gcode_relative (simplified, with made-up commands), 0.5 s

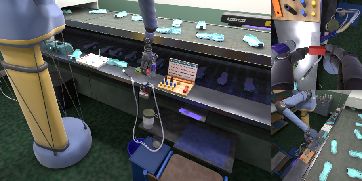R 284 -780 878, 1 0 -100, -97 25 -1, 48, tips 0 -36 176, 15 36 178, -15 34 178. Base. Camera -1011 -1080 1562, 80 24 -55, 30 -96 1

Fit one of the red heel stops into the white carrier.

G91 G1 X43.5 Y136.0 Z1.3 A0.0 B0.0 C0.0 S33.3
